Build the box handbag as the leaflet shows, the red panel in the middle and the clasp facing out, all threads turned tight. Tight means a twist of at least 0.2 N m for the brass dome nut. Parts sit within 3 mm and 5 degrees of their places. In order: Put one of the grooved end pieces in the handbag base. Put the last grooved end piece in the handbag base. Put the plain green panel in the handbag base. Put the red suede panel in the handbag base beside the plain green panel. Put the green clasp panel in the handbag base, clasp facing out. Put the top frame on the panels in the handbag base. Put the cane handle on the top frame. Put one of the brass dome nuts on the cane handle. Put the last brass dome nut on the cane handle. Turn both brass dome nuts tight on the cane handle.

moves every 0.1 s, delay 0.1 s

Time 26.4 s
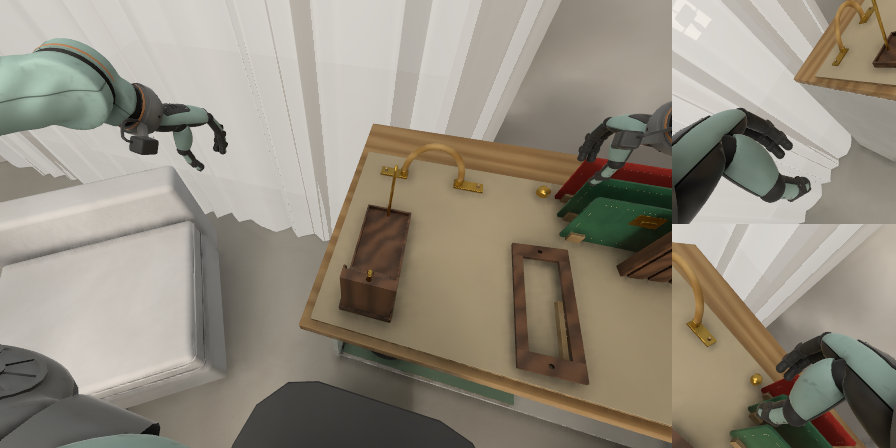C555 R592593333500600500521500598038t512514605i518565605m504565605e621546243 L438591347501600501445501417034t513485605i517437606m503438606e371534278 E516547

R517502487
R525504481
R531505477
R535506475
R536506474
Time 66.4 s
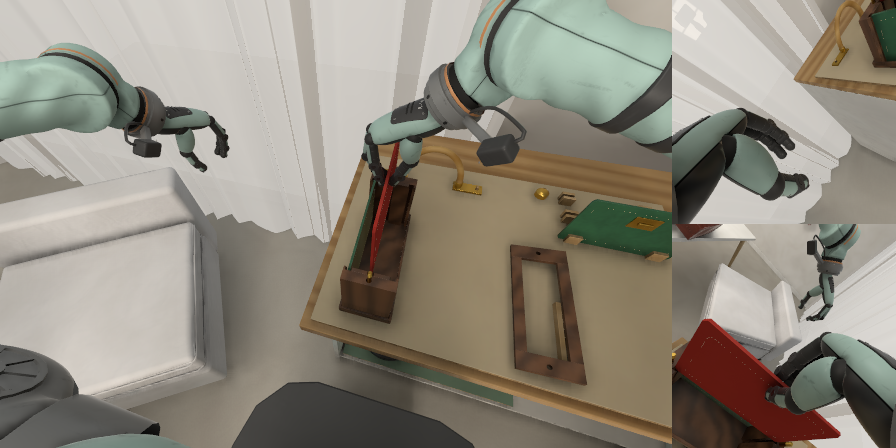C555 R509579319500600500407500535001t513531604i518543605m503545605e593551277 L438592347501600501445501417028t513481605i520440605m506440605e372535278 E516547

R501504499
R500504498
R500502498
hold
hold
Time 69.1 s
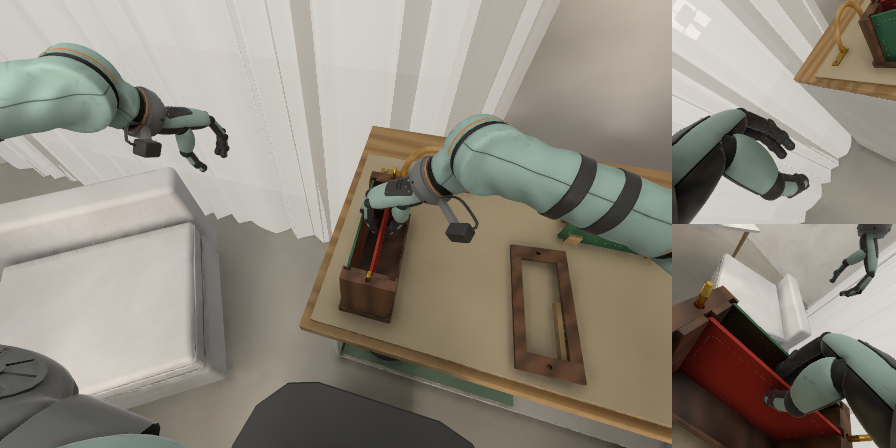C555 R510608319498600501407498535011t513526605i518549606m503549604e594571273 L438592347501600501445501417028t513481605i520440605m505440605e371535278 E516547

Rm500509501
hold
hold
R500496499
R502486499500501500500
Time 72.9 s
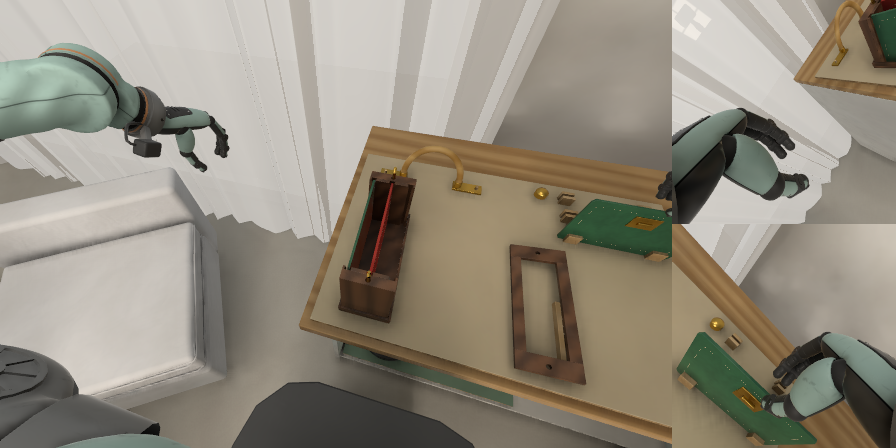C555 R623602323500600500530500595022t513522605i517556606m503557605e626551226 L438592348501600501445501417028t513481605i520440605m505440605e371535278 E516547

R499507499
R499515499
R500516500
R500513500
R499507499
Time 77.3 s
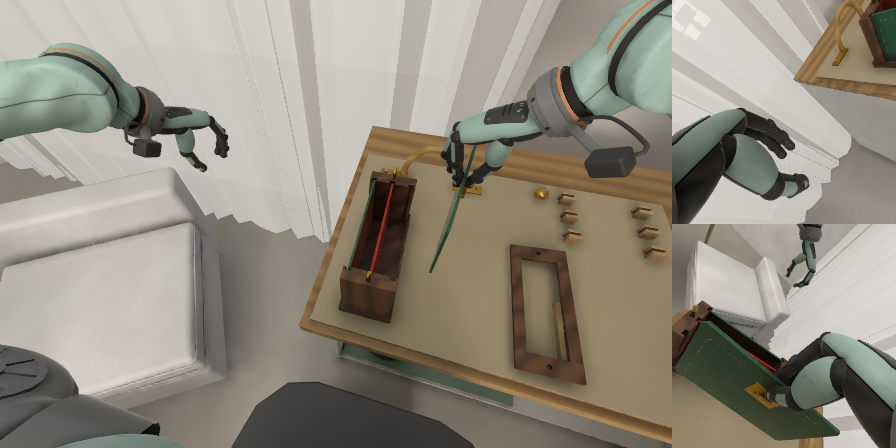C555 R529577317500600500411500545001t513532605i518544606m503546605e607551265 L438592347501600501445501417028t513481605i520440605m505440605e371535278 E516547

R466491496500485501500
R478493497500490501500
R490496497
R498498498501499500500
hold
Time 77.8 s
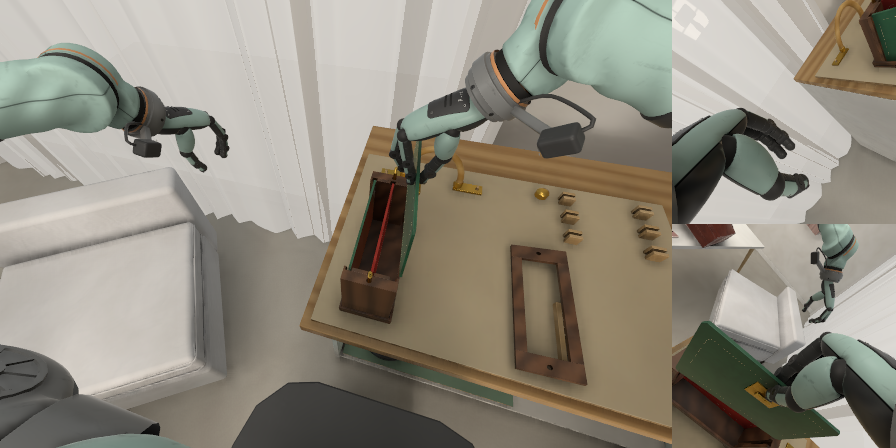C555 R518575316500600500405500530001t513532605i518544606m503546605e599550272 L438592347501600501445501417028t513481605i520440605m505440605e372535278 E516547

hold
hold
hold
R501498498
R502498498
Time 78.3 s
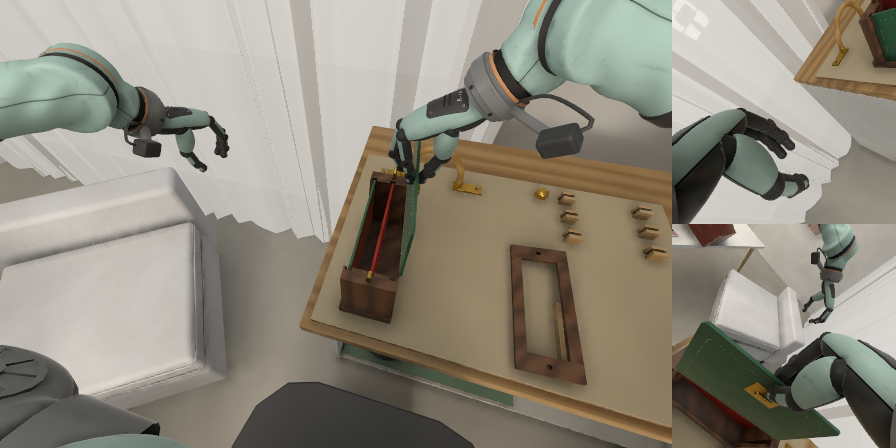C555 R518575316500600500404500530001t513532605i518544606m503546605e599550272 L438592347501600501445501417028t513481605i520440605m505440605e372535278 E516547

hold
hold
hold
R500500498500502500500
R499502498500506500500
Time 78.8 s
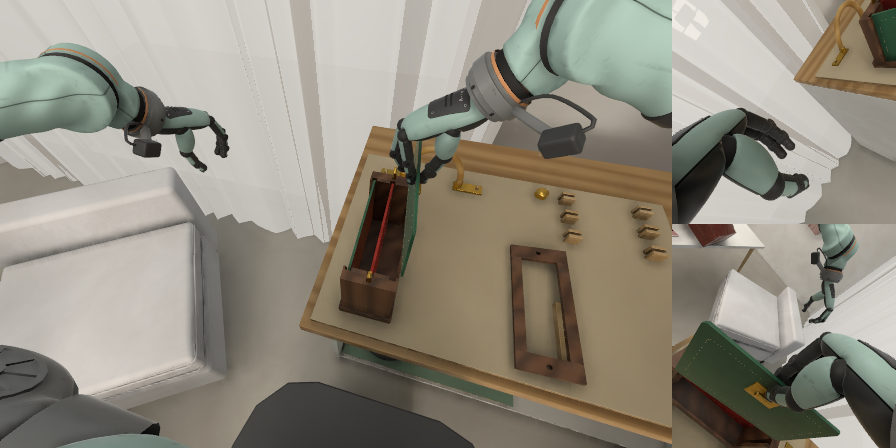C555 R518575316500600500405500531001t513532605i518544606m503546605e599550272 L438592347501600501445501417028t513481605i520440605m505440605e371535278 E516547

R499503498500507500500
R500503498500504500500
R500504499
R500504499
R501504498
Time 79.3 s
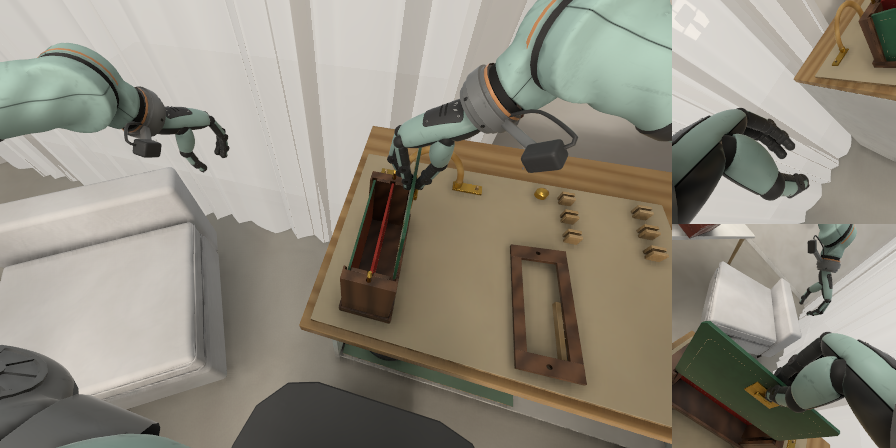C555 R517578316500600500407500537001t513532605i518544606m503546605e600551272 L438592347501600501445501417028t513481605i520440605m505440605e371535278 E516547

R501504498
R501504499
R501504499
R500504498
R500502498
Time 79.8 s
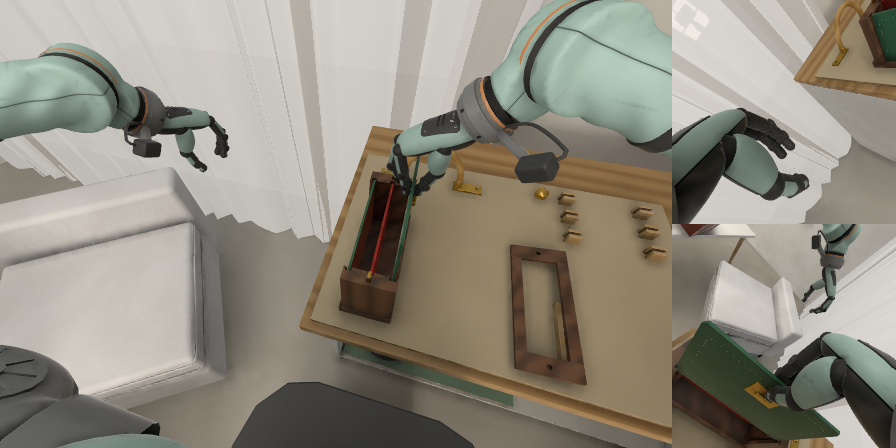C555 R517581316500600500407500537001t513532605i518544606m503546605e600553272 L438592347501600501445501417028t513481605i520440605m505440605e371535278 E516547

hold
hold
R502508499500501501500
R502518500
R501523499500500501500
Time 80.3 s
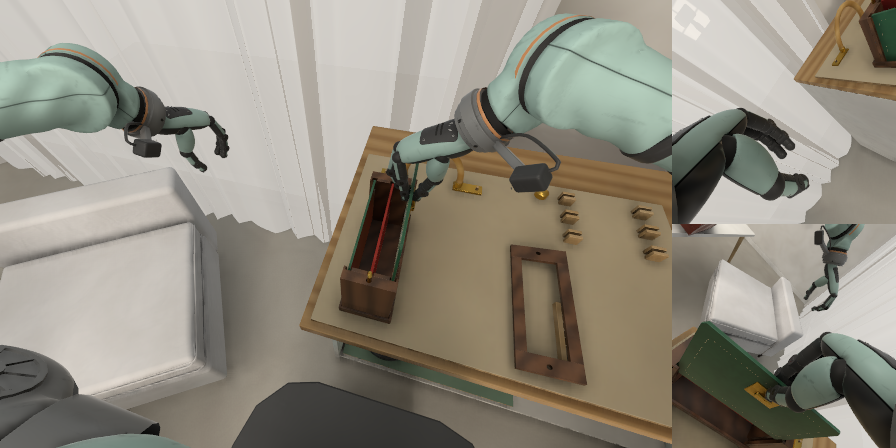C555 R518586317499600500407499538001t513532605i518544606m503546605e601557271 L438592347501600501445501417028t513481605i520440605m505440605e372535278 E516547

R501526499
R501530499500500501500
R501533499
R501528498
R501520498
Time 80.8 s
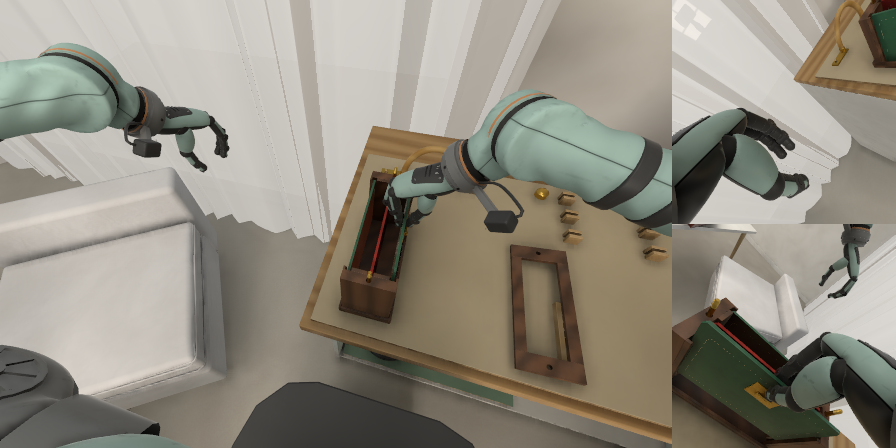C555 R518603316498600500407498538001t513532605i518544606m503546605e601568268 L438592347501600501445501417028t513481605i520440605m505440605e371535278 E516547

R500513499
R500509499
R501504498
hold
Rt503507498
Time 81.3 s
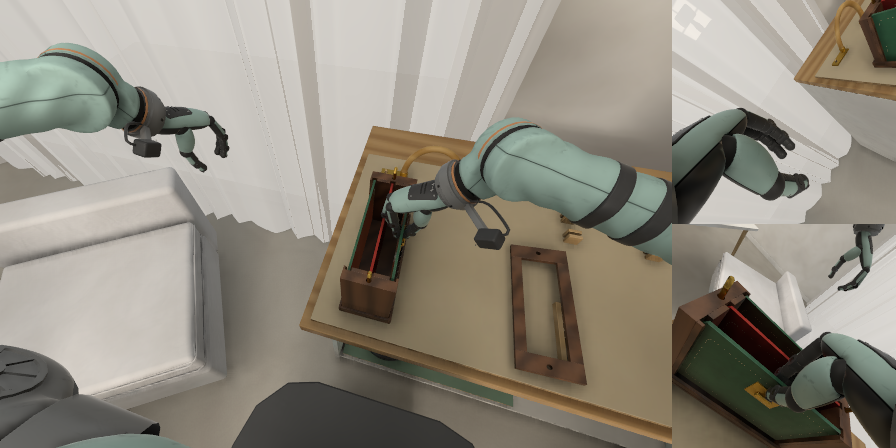C555 R518607316498600500407498538001t513532605i518544606m503546605e600571268 L438592347501600501445501417028t513481605i520440605m505440605e372535278 E516547

hold
R500499499t502506498i500495498m500499499
Rt500502500i500498500m500499500
Rt499500500i500501500m500501500
Rt500499500i499501500m500502500
Rt500498500i500503500m500502500
R501499499t500498499i500505501m500503500
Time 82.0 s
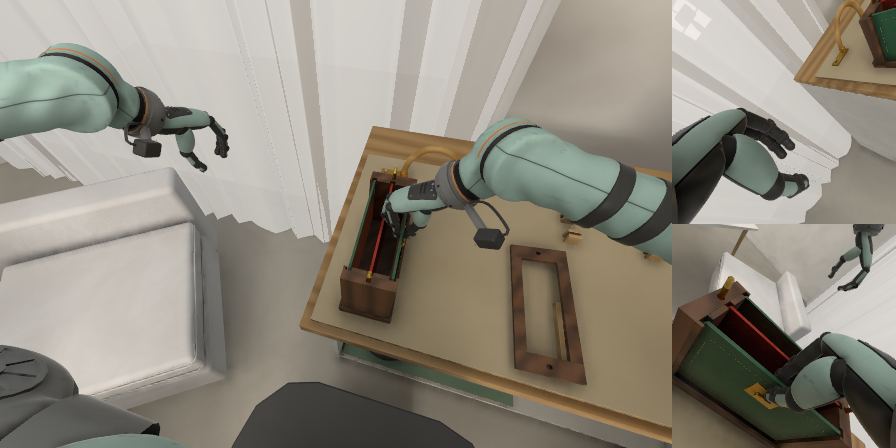C555 R518607317498600500407498538003t513530605i518543606m503547605e600571268 L438592347501600501445501417028t513481605i520440605m505440605e372535278 E516547

Rt500495499i500511501m500507500
Rt500492499i500511498m500511500
Rt500495500i500514498m500511501
Rt500499500i500507498m500510501
R500498499i500503500m500507501
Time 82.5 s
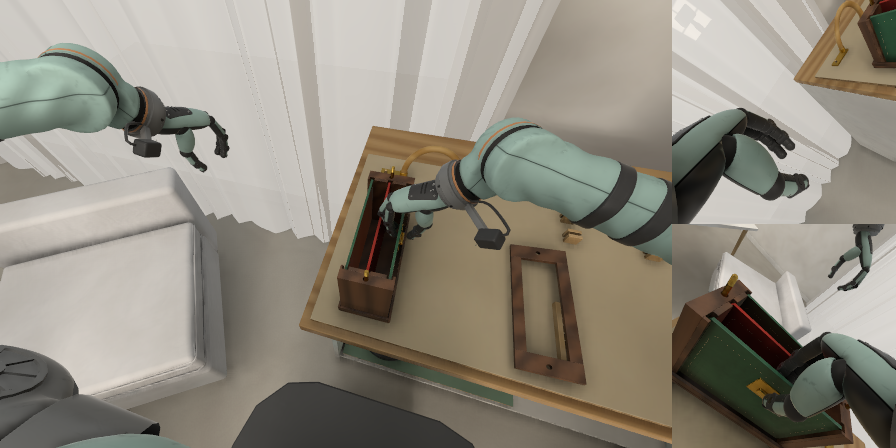C555 R518607317498600500407498538020t512523604i517555605m503555605e600571268 L438592348501600501445501417028t513481605i520440605m506440605e371535278 E516547

R500491499i500498500
R499483499t500496500i500502500m500509500
R499481499t500490500i500509500m500514500
R500484499t500485500i500515500m500518499
R501490499t500482500i500517500m500513500
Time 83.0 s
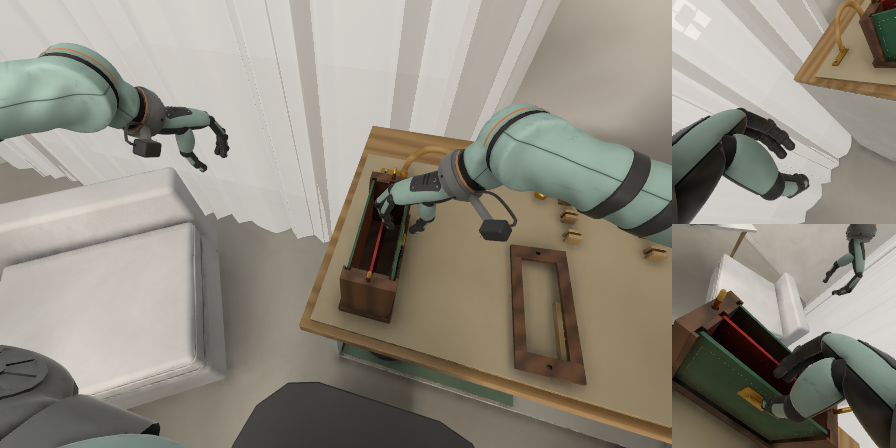C555 R518602317498600500407498538029t512520604i517559605m503566605e600568269 L438592347501600501445501417028t513481605i520440605m506440605e371535278 E516547

R501496499t500482500i500518500m500512500
Rt500482500i500517500m500513501
Rt500485499i500513499m500511500
Ri500507499
Ri500503499m500502500
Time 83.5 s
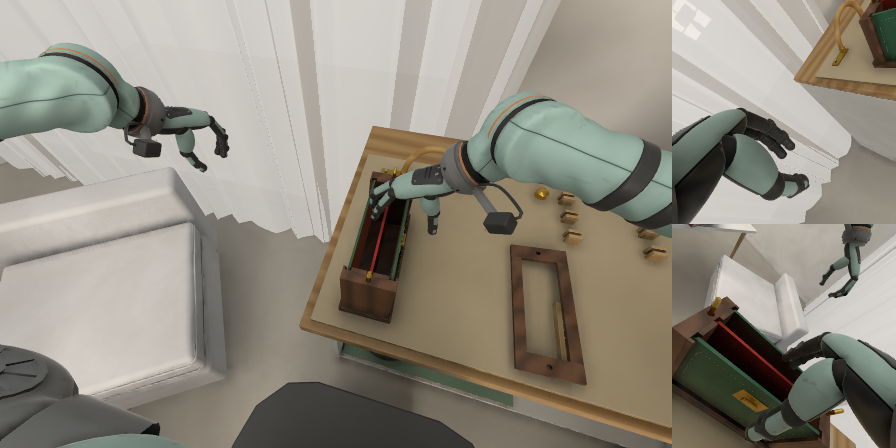C555 R518600317498600500407498538081t512492604i517587605m503588605e601566269 L438592347501600501445501417028t513481605i520440605m505440605e371535278 E516547

Ri499501500m500490500
Ri497501500m500467493
Ri496500500m501453473
Rm502461461
Rm502480466
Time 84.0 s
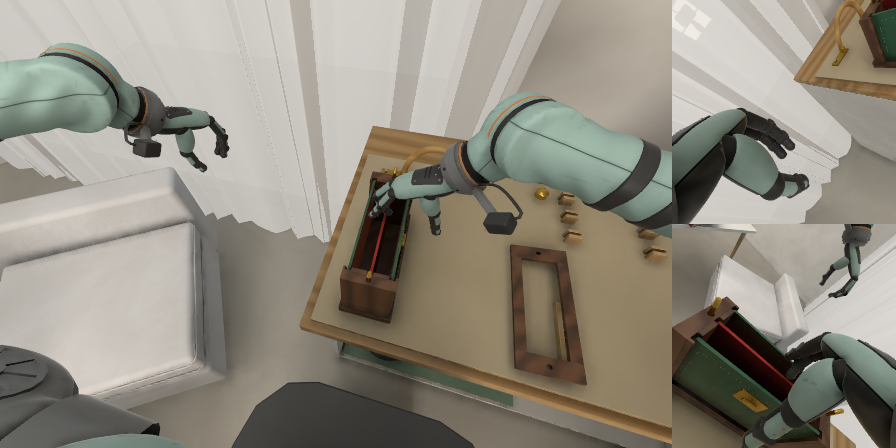C555 R518600317498600500407498538066t512490603i514588604m504548589e601566269 L438592347501600501445501417028t513481605i520440605m505440605e371535278 E516547

Ri499501500
hold
Rm500500498
R502494498
R504484497
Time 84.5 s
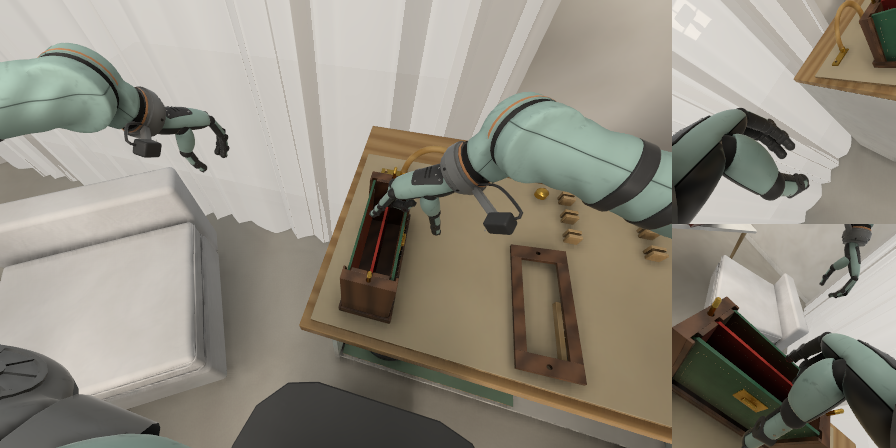C555 R518600317498600500407498538060t512490603i513588604m505536563e601566269 L438592347501600501445501417028t513481605i520440605m505440605e371535278 E516547

R510481495t501508501i500496501
R521490492499499499500t501511497i500491497
R531501489499498498500t500514491i500488491
R538511486499498497500t500512487i500490488
R542518484499499497500t500511489i500491488
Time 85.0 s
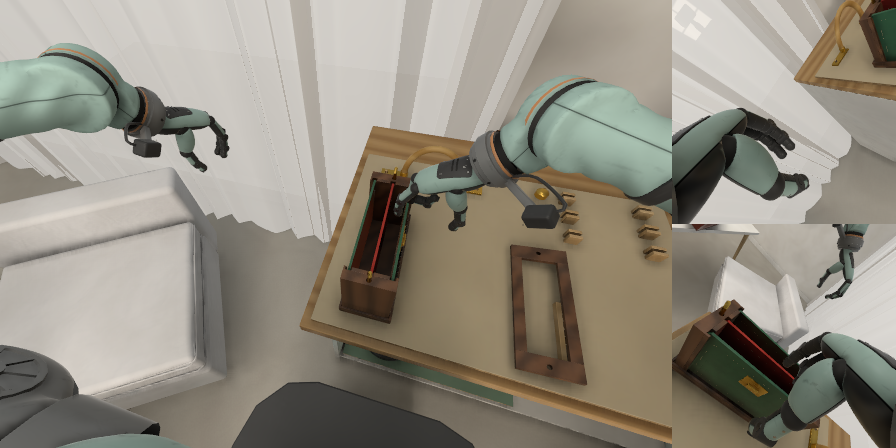C555 R526595313499600499407500536043t513501601i513576603m505537562e607562264 L438592347501600501445501417028t513481605i520440605m506440605e372535278 E516547

R544520484499499497500t500511494i500490494
R544519484498498497500t500507499i500496499
R544519484498498497500t500503499i501497499m500500499
R544520484499499497500t500502499i500496499m499500500
R544520484499498497500t500502499m500500501
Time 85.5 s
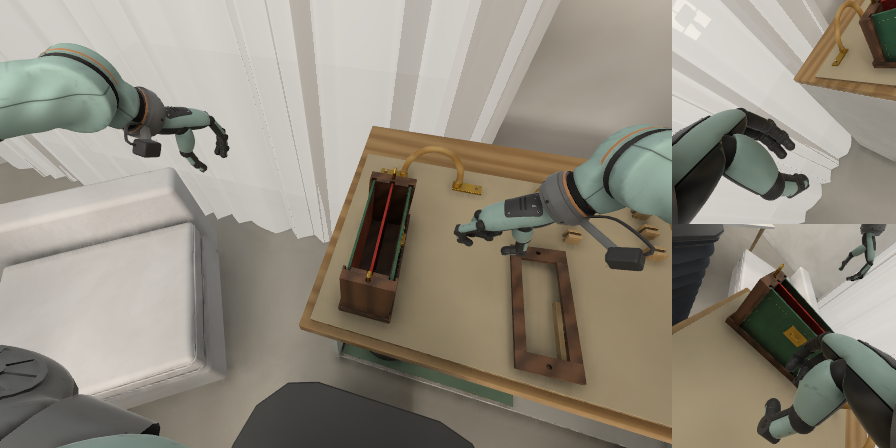C555 R550606305504600497406505534024t513515591i513565592m505537562e619565246 L438592347501600501445501417028t513481605i520440605m506440605e371535278 E516547

R544520484499498497500i500497500m500500501
R544520484499499496500t500502500
R543519484498499496500t501500500i500498500m500500499
R541518485499498497500t500499500i500499500
R536516487499499498500t501500500i500499500
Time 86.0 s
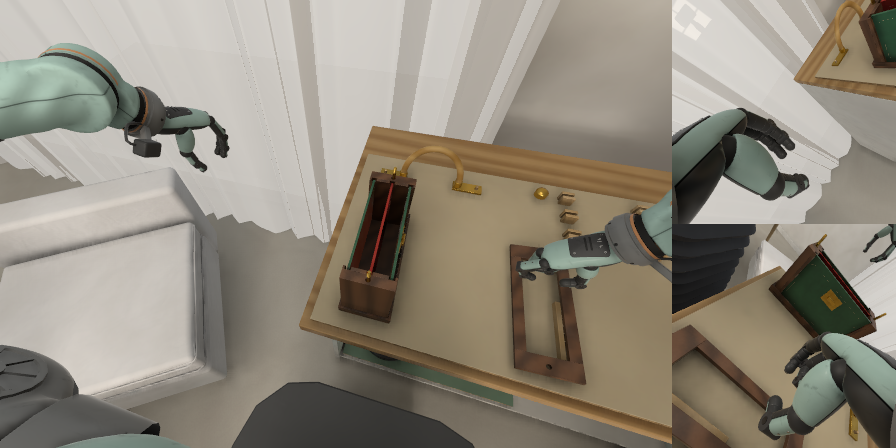C555 R575618296510599495406511531019t513518590i514561591m505537563e625564228 L438592348501600501444501417028t513481605i520440605m505440605e371535279 E516547

R527511490499499498500t500501500i500501500
R517507493
R508502497
R501499499500500499500
hold
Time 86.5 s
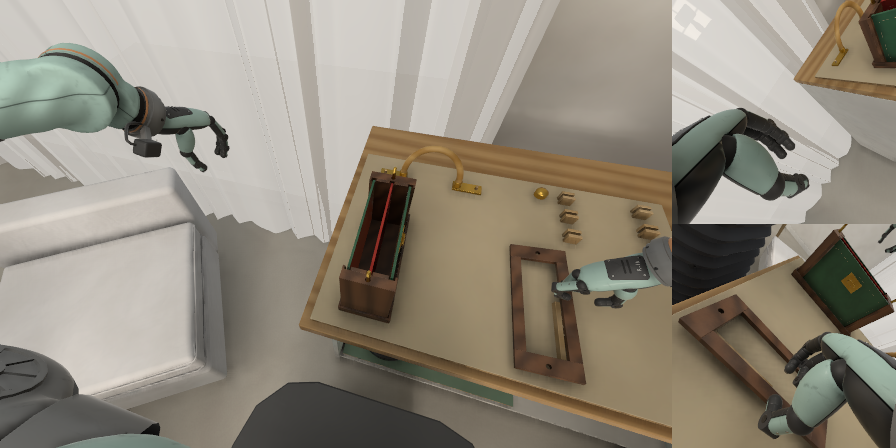C555 R588624292512599495405513529018t514518590i514561591m505537562e626563222 L438592348501600501445501417028t513481605i520440605m505440605e371535279 E516547

hold
R500499499
hold
R500504499
R500510499
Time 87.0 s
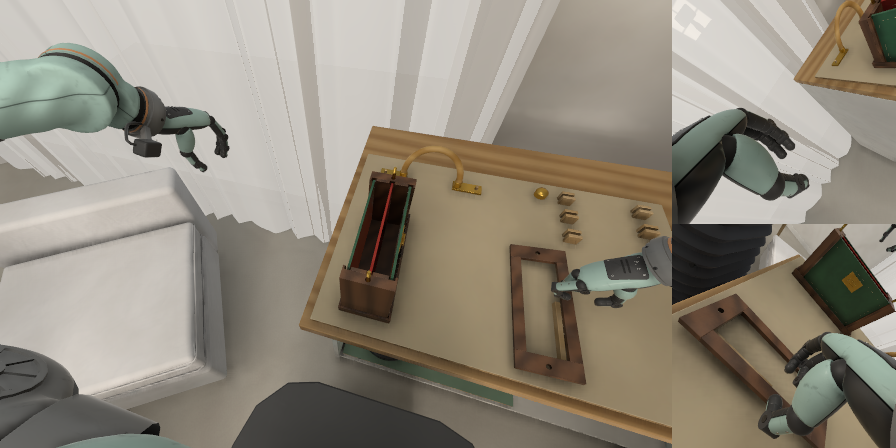C555 R588625292513599495405514529018t514518590i514561591m505537562e626563222 L438592348501600501445501417028t513481605i520440605m505440605e371535279 E516547

R500514499
R499515499
R499514499500500499500
R500511499
R500506499
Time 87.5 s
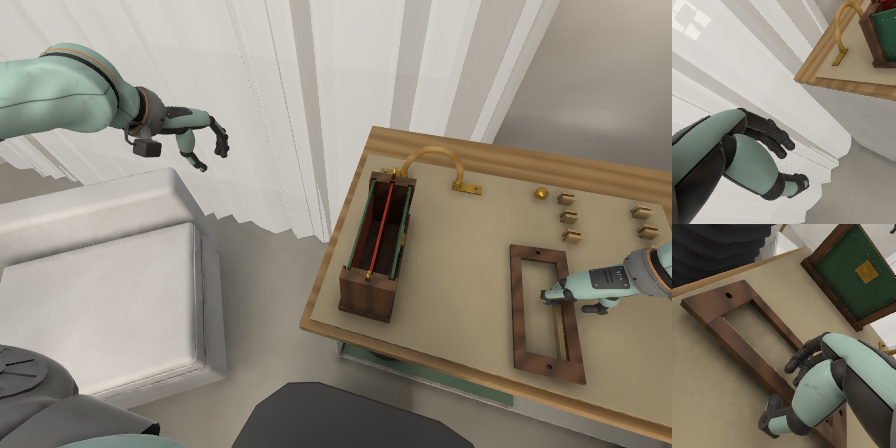C555 R587633292513599494405514529018t514518590i514561591m505537562e625568222 L438592348501600501445501417028t513481605i520440605m505440605e371535279 E516547

hold
R500499498
Rt500501500i500498500
Rt500505500i500495500
hold
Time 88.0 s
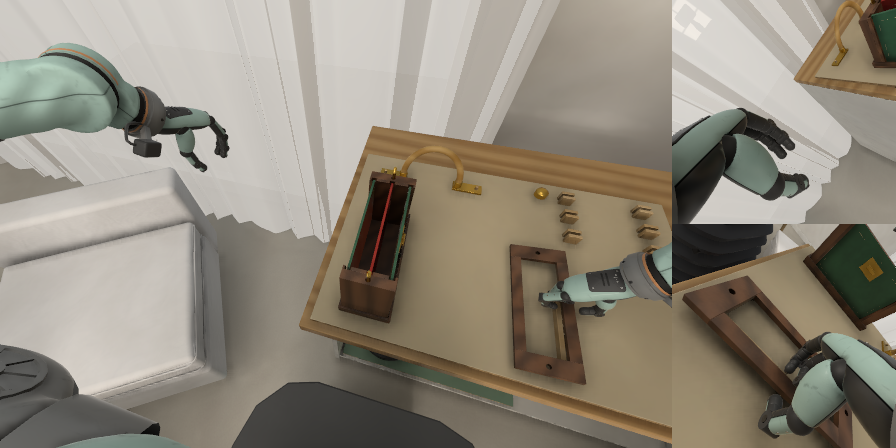C555 R588634291514599495405515529017t514519590i514560591m505537562e625569222 L438592348501600501445501417028t513481605i520440605m505440605e371535279 E516547

Ri500499500
Ri500501500
hold
Rt501502500
hold
Rt501502500
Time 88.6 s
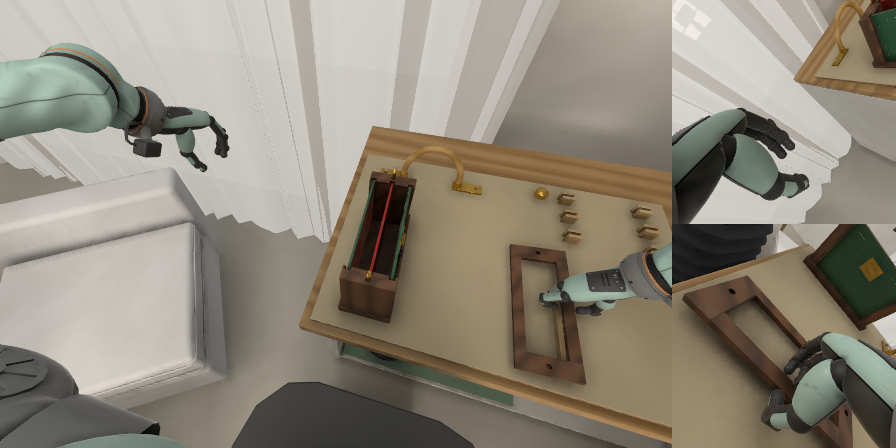C555 R588634291514599495405515529012t514524590i514560592m505537562e625569222 L438592348501600501445501417028t513481605i520440605m505440605e371535279 E516547

Rt500502500
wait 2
Rt500501500
Rt500501500
Rt500499500i500499500
Rt500499499i501497499
Rt500501498i501495498m500500497
Rt500501499
Rt500502499i500495498
Rm500500497
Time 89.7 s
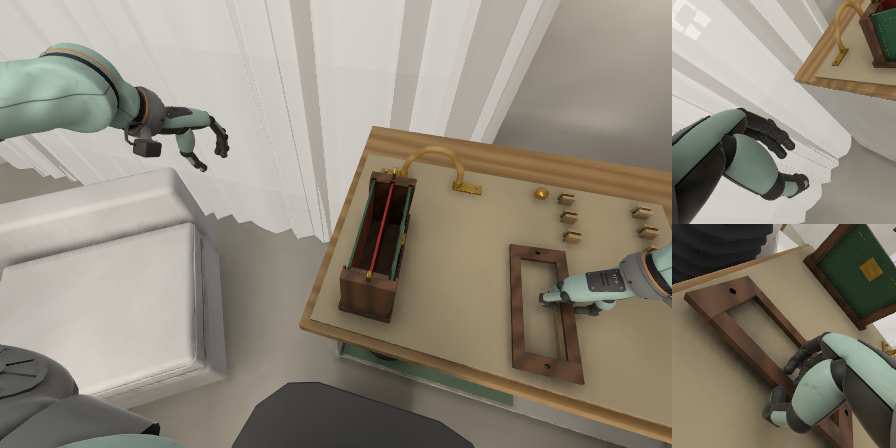C555 R588634291514599494405515529009t515526589i514558591m505537559e625569222 L438592348501600501445501417028t513481605i520440605m505440605e371535278 E516547

hold
Rt500501500m500500497
Rm500500497
Rt500501500
Ri501495499m500500498
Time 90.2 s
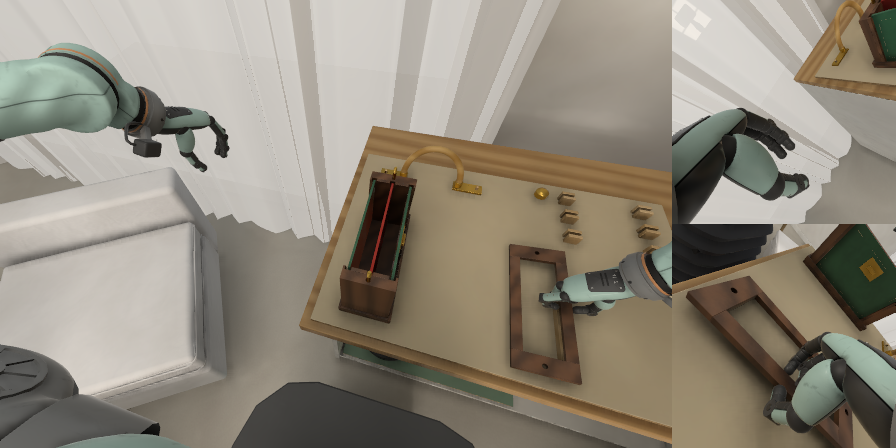C555 R587634291514599494405515529007t515528589i514558591m505537555e625569222 L438592348501600501445501417028t513481605i520440605m505440605e371535278 E516547

Rm500501498
hold
R501499499
hold
Rt500501500
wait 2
Ri500495498
Rt500501500
hold
Ri501495498
hold
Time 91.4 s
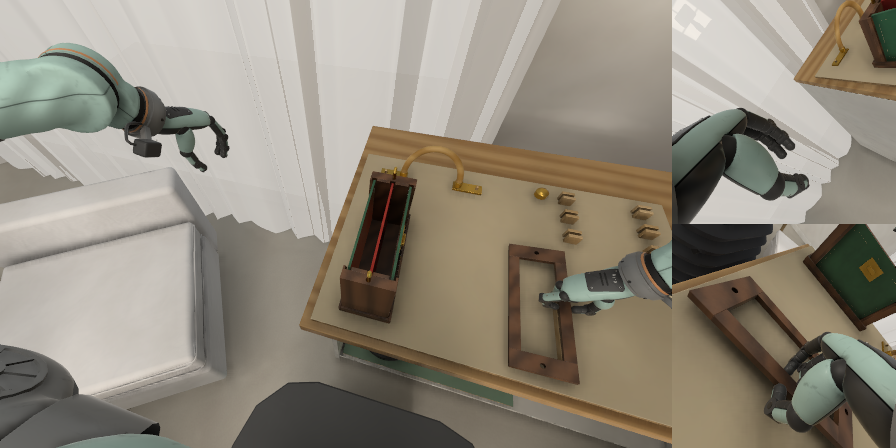C555 R587634292514599495405515529006t515529589i514557592m505538553e625569222 L438592348501600501445501417028t513481605i520440605m506440605e371535279 E516547

R500499499
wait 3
R500499499
hold
hold
Rt500501499
hold
Rt500501500i500498500
Rt500500501i500499500
Rt500499500i500501500
Rt500498501i500502500
Rt500497501i500503500
Rt500497500i500503500
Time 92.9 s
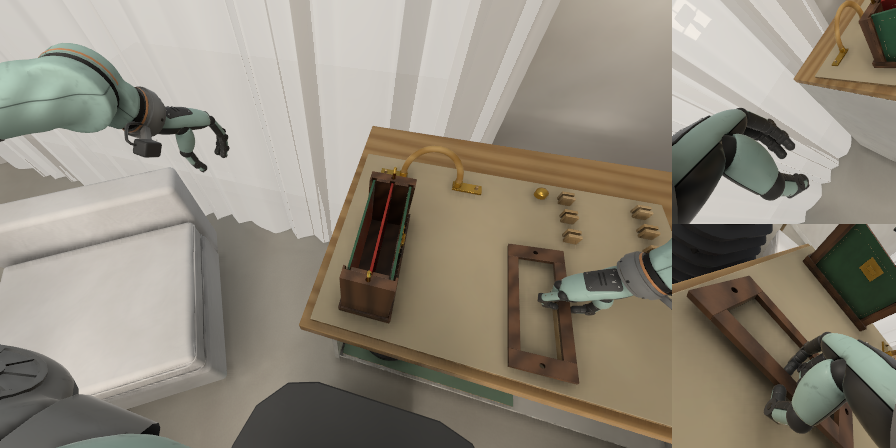C555 R587634292514599495405515529008t515528590i514558591m505538553e625569223 L438592348501600501445501417028t513481605i520440605m505440605e371535279 E516547

Rt499494501m500499502
Rt499493501m500500505
Rm500500505
Rt500496500m500500505
Rm500500504
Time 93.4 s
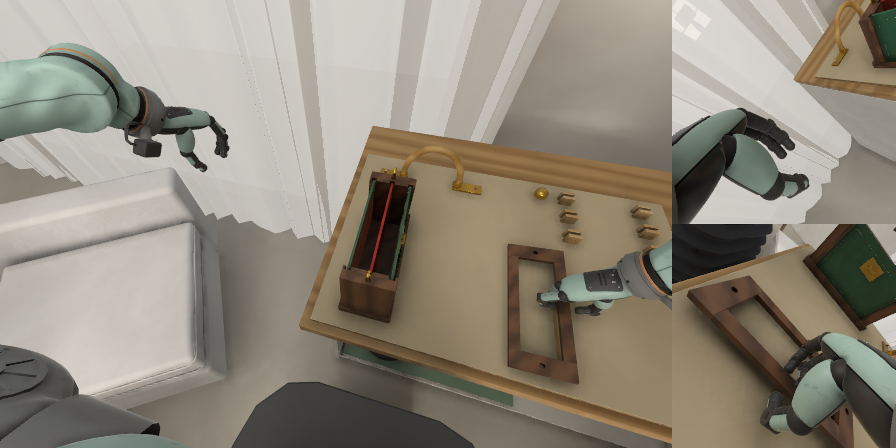C555 R587634292514599495405515529016t514520591i514560591m505537557e625569223 L438592348501600501445501417028t513481605i520440605m505440605e371535279 E516547

Ri499501500m500499504
R501493499
R502483499
R502476499
R501477499
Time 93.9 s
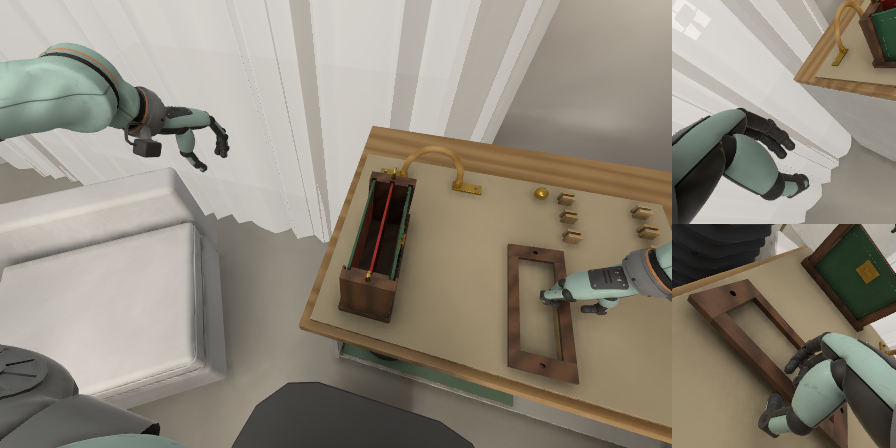C555 R587630292514599495405515529018t514518590i514561591m505536562e625566222 L438592348501600501445501417028t513481605i520440605m506440605e371535279 E516547

R500483499
R500491499
hold
hold
hold
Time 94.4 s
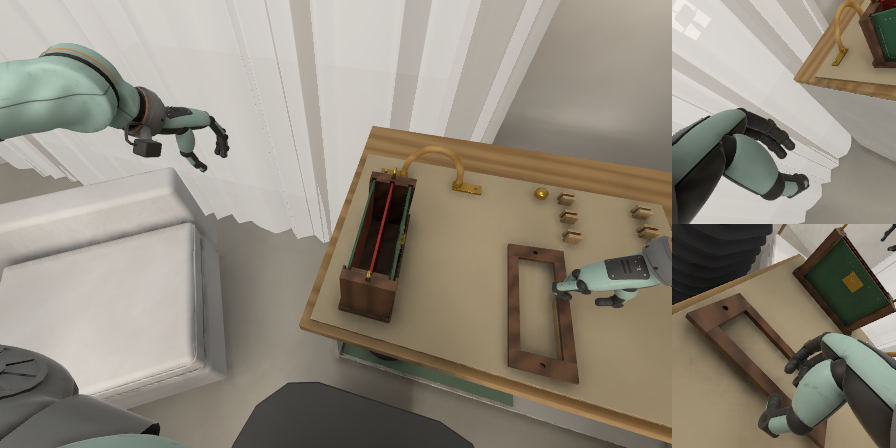C555 R588624292514599495405515529018t514518590i514561591m505536562e626563222 L438592348501600501445501417028t513481605i520440605m505440605e371535279 E516547

R497505499500501500500
R495512500500502500500
R496515500
R498515499
R499513499
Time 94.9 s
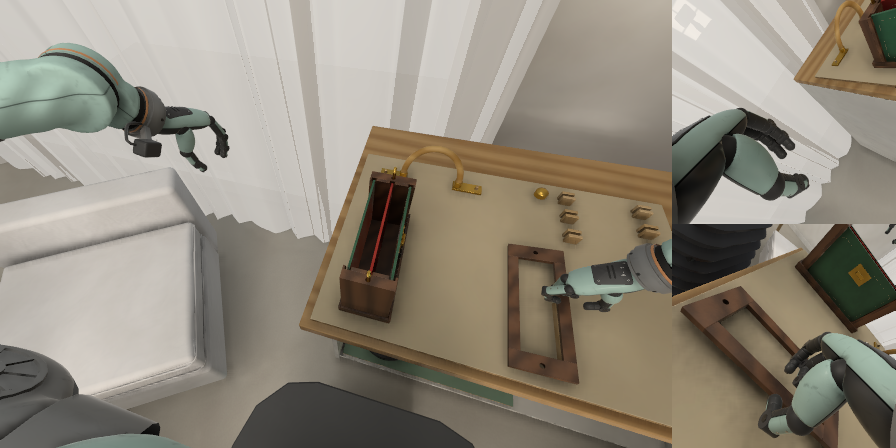C555 R586630292513599494406515531018t514518590i514561591m505536562e625566222 L438592348501600501445501417028t513481605i520440605m505440605e371535279 E516547

R500511499
R500506499
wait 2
Rt500503500i500497500
Rt500505500i500495500
hold
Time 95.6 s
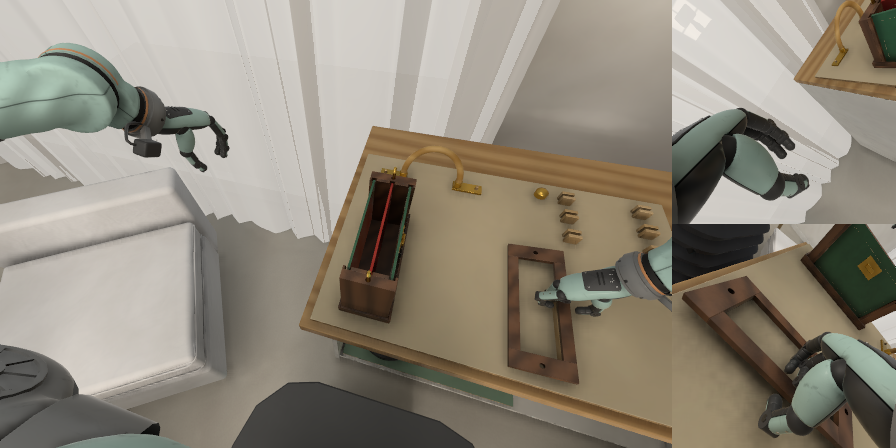C555 R586634292513599494406515531016t514520590i514559591m505536562e625569223 L438592348501600501445501417028t513481605i520440605m505440605e371535279 E516547

Ri500495500
Ri500495500
Rt500501500i500495500
Rt501502500i501495500
Rt500503500i500500499
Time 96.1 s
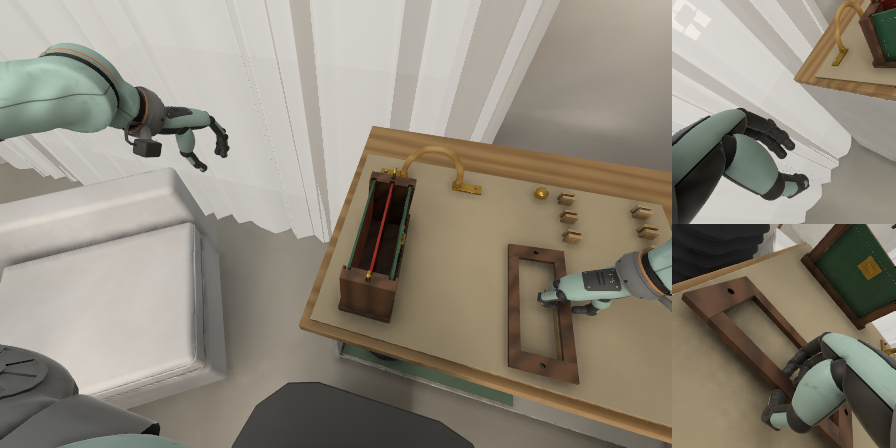C555 R586634292513599494406515531009t514524591i515554592m505536562e625569223 L438592348501600501445501417028t513481605i520440605m505440605e371535279 E516547

Rt500503500
Rt500499500i500498499
Rt501500499i501495499m500500499
Rt500502498i501493498m500500497
Ri501494498
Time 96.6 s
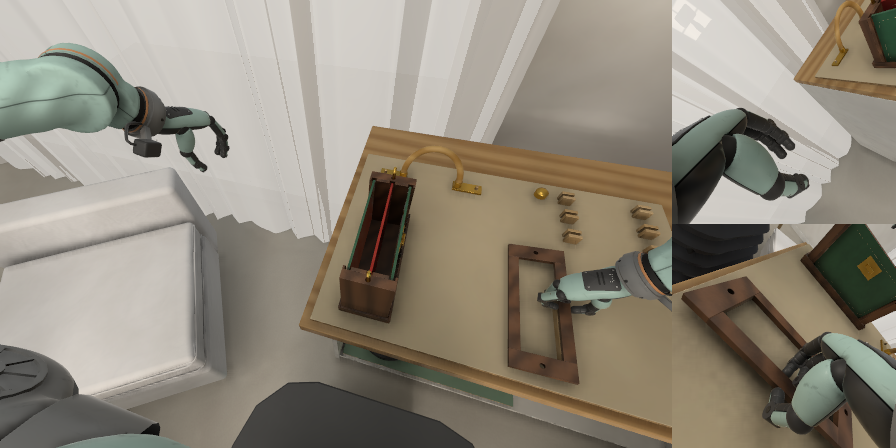C555 R586634292513599494406514531007t515525590i515553592m505536562e625569223 L438592348501600501445501417028t513481605i520440605m505440605e371535279 E516547

Rm500500497
Rt501504499m500500497
Ri501496499
Rm500500497
R500497499i501495498
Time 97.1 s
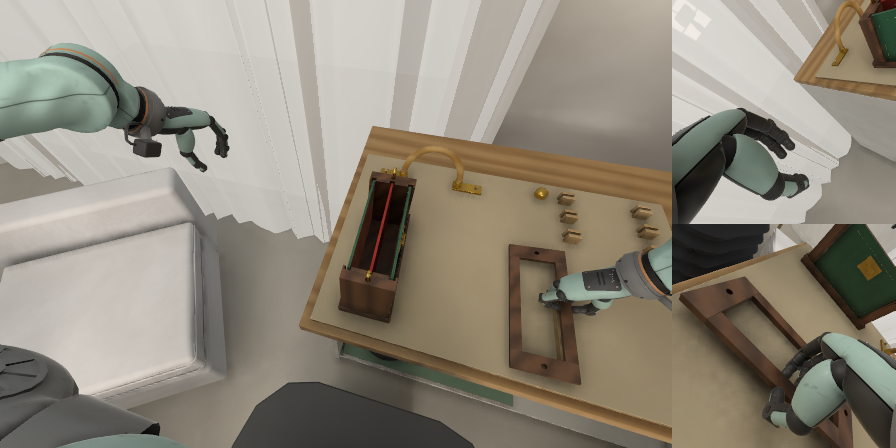C555 R586634292513599494406515531006t515525590i515551591m505536557e625569223 L438592348501600501445501417028t513481605i520440605m505440605e371535279 E516547

R500488499
R498477500t500505498m500501498
R489470503
R479466506500500501500
R474463509
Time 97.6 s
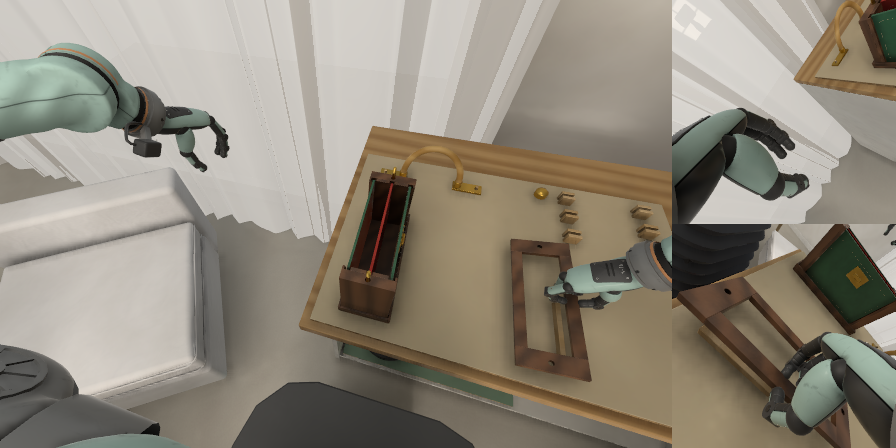C555 R583624293514599494406515531006t515526590i515551592m505537554e625564225 L438592348501600501445501417028t513481605i520440605m505440605e371535279 E516547

R470463510500500501500
R468464511501500502500
R467466511
R464470512500500502500
R461474513501500503500
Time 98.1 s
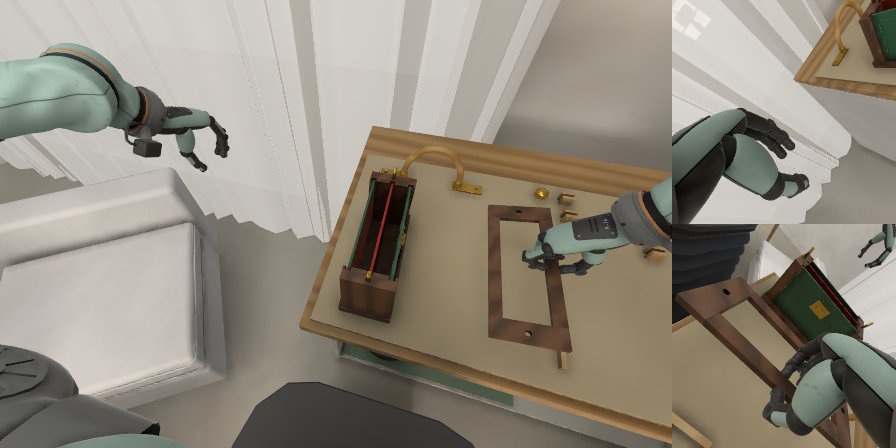C555 R568607299512599495406513531006t515526590i515551592m505537554e624560234 L438592348501600501445501417028t513481605i520440605m506440605e371535279 E516547

R459479514501499503500
R457484515501499504500
R456489515502500504500
R456492514502500504500
R455492515502500504500
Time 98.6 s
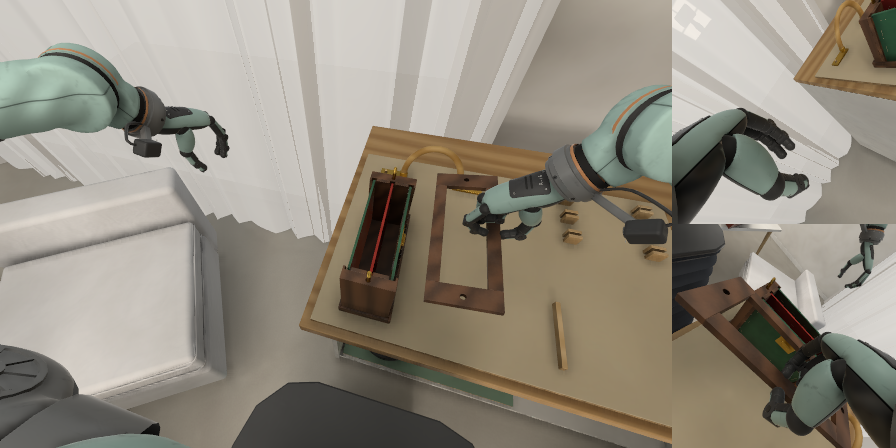C555 R545597308507600496405508530006t515526590i515551592m505537554e615560253 L438592347501600501445501417028t513481605i520440605m505440605e371535278 E516547

R456493515502500504500
R462494513502499504500
R470496510
R480502506501500503500
R489507503
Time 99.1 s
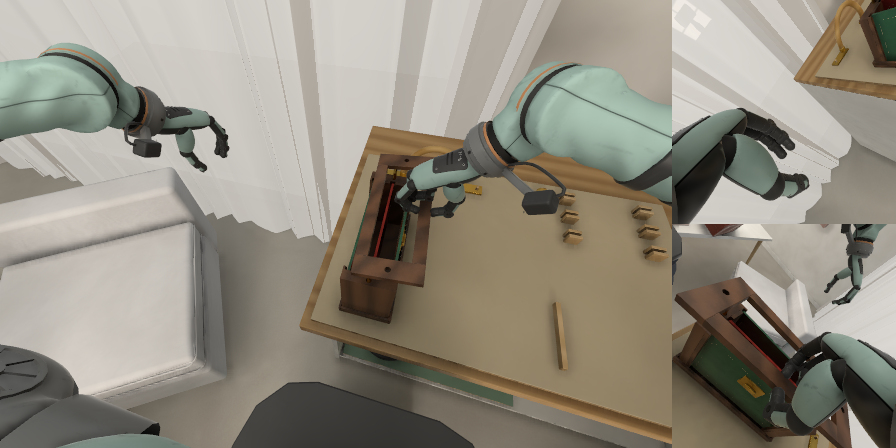C555 R521594316501600498404502529006t515526590i515551592m505537554e601562270 L438592347501600501445501417028t513481605i520440605m505440605e372535278 E516547

R496505500
R500501499
hold
hold
hold
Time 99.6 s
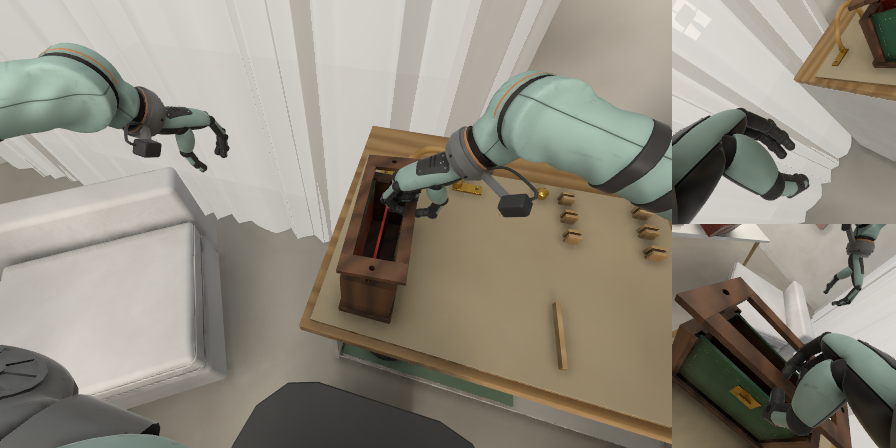C555 R519597317500600499404500529006t515526590i515551592m505537554e600564270 L438592347501600501445501417028t513481605i520440605m505440605e371535278 E516547

R501500499501502501500
R501501499502503503500
R502503499501502502500
R502504499
R501504499
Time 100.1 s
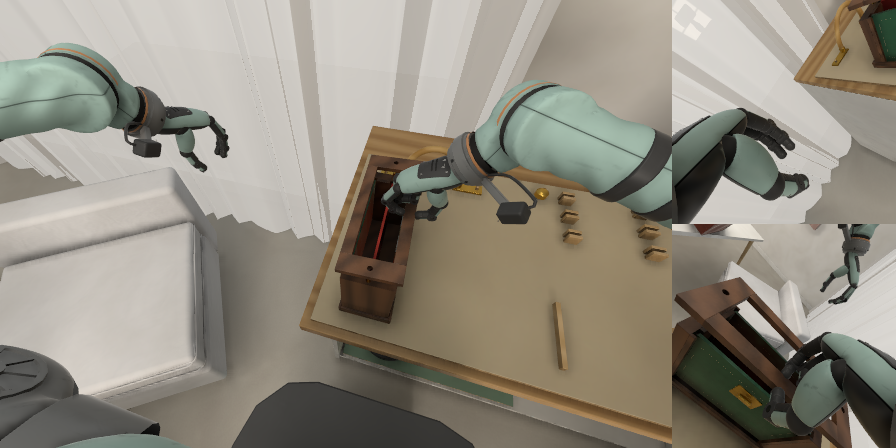C555 R519598317497600500405497532006t515526590i515551592m505537554e601565269 L438592347501600501445501417028t513481605i520440605m506440605e371535278 E516547

R500504499
R500504499
R501502498
R501500498
hold
